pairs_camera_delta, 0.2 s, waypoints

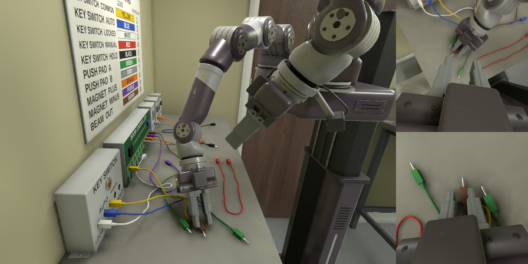R 10 216 554, 17 97 -20, -95 10 -29, 20. L 78 8 427, -50 62 60, 57 -29 77, 31. Base. Camera 419, 4 -93 -36

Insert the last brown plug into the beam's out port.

R: position x=+0 y=+1 z=+0 rotation rx=+0.0 ry=+0.0 rz=+0.1 grip=-1 | L: position x=+0 y=+0 z=+0
